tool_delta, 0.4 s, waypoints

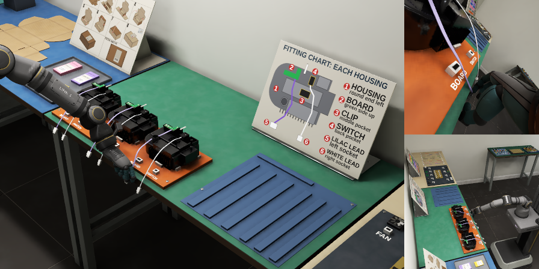R -240 1101 1435, 7 100 -2, 67 -6 -74, 15, tips 14 20 90, 14 58 91, 6 37 62. Base. Camera 1079, -1 55 84, 100 1 0

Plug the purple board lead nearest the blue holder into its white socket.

R500500500500500500492t500504500i501493500m500500499 B500500500
